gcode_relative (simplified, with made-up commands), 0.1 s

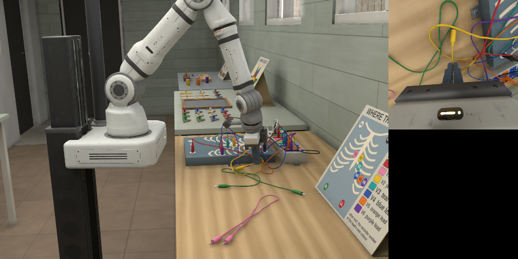R 509 -6 852, 14 23 -96, 20 94 26, 2. Base. Camera 410 -1461 1312, -8 97 -23, 100 7 -3

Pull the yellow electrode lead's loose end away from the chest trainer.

G91 G1 X0.6 Y-1.1 Z0.2 A0.0 B0.0 C0.0 S0.4
